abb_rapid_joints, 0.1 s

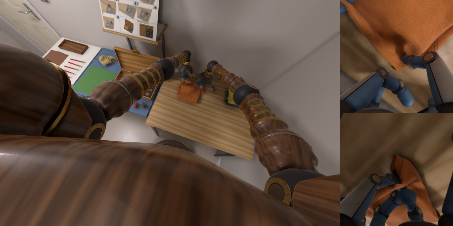R joints 7 58 -88 33 73 -62 -151, 804 -64 27, 1 9 -100, -100 1 0, 3, tips 0 -9 178, 140 0 161, -1 14 180, 26 0 113. L joints -4 59 -62 9 63 -62 9, 832 103 34, 0 -9 -100, -100 2 0, 45, tips 0 32 179, -26 0 114, 0 -32 179, -140 0 160. Torso joints 543. Base. Head 18 69. Camera 94 17 981, 34 11 -93, 31 -95 0
T_ROB_R: MoveAbsJ [6.5,57.7,-87.5,33.2,73.5,-61.6,-150.6], vmax, fine, tool0;
T_ROB_R: g_MoveTo 3.0;
T_ROB_R: Set_thumb [0.0,-8.5,177.8];
T_ROB_R: Set_index [140.2,0.0,160.8];
T_ROB_R: Set_middle [-0.8,14.1,180.2];
T_ROB_R: Set_ring [25.8,0.0,113.3];
T_ROB_L: MoveAbsJ [-4.3,58.8,-61.6,8.8,63.0,-62.2,9.4], vmax, fine, tool0;
T_ROB_L: g_MoveTo 44.9;
T_ROB_L: Set_thumb [0.0,32.2,178.8];
T_ROB_L: Set_index [-26.2,0.0,113.9];
T_ROB_L: Set_middle [-0.2,-32.3,179.0];
T_ROB_L: Set_ring [-140.1,0.0,160.4];
Set_torso [543.3];
Set_base [0.0,0.0,0.0];
Set_head [18.3,68.6];

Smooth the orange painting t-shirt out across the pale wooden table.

T_ROB_R: g_MoveTo 0.0;
T_ROB_R: Set_thumb [0.0,-3.6,174.8];
T_ROB_R: Set_index [139.9,0.0,160.9];
T_ROB_R: Set_middle [0.1,5.3,175.8];
T_ROB_R: Set_ring [25.8,0.0,114.1];
T_ROB_L: MoveAbsJ [-4.7,59.0,-61.4,8.0,63.2,-61.9,9.0], vmax, fine, tool0;
T_ROB_L: g_MoveTo 45.1;
T_ROB_L: Set_thumb [0.0,32.4,178.6];
T_ROB_L: Set_index [-26.2,0.0,113.6];
T_ROB_L: Set_middle [-0.2,-32.2,179.0];
T_ROB_L: Set_ring [-140.3,0.0,160.3];
Set_base [0.1,0.0,0.0];
